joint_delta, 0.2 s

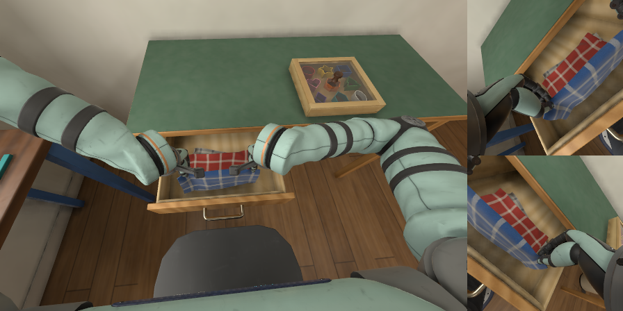R joints 68 46 -63 139 100 -132 146, 356 -88 816, -29 0 -96, 96 0 -29, 0, tips 12 39 104, 17 50 105, 4 48 105. L joints 117 53 -114 141 79 -77 143, 357 107 816, -29 0 -96, -96 0 29, 0, tips 14 -37 102, 17 -49 104, 3 -45 105. Torso joints 163. Base. Head -5 50. Camera 186 -7 1255, 44 -6 -89, -9 -100 2

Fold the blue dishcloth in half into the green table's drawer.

R491498501495482501489500t503517492i500488495m500495497 L493497498495487496505500t500490496i500509497m500505498 B500500500
